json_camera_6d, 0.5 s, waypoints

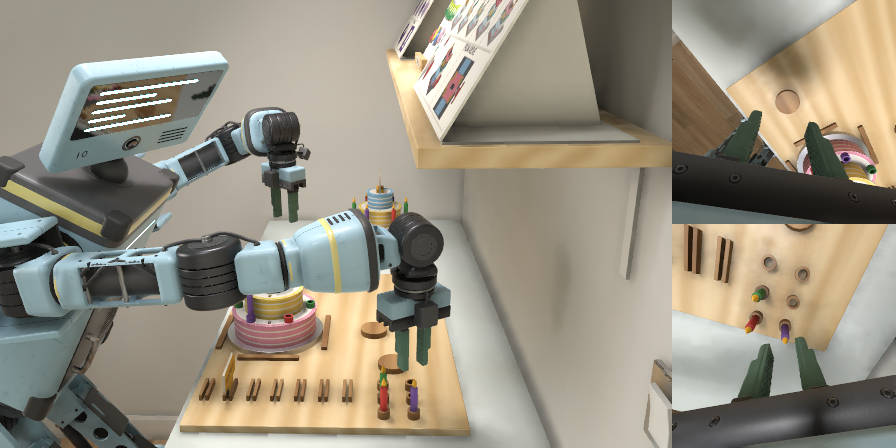R 125 220 1069, 2 95 32, 89 -16 43, 26. L -121 -23 1569, 3 95 32, 67 22 -71, 50. Base. Camera 676, -2 -95 -32
{"right": {"position": [0.125, 0.220, 1.069], "rotation": [-0.461, -0.275, 0.844, 0.887, -0.162, 0.432], "gripper": 0.026}, "left": {"position": [-0.121, -0.023, 1.569], "rotation": [0.741, -0.235, 0.630, 0.671, 0.223, -0.707], "gripper": 0.050}, "base": [0.000, 0.000, 0.000]}

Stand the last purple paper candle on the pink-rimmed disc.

{"right": {"position": [0.127, 0.242, 1.075], "rotation": [-0.460, -0.272, 0.846, 0.888, -0.164, 0.430], "gripper": 0.026}, "left": {"position": [-0.121, -0.023, 1.569], "rotation": [0.741, -0.237, 0.629, 0.671, 0.223, -0.707], "gripper": 0.050}, "base": [0.000, 0.000, 0.000]}
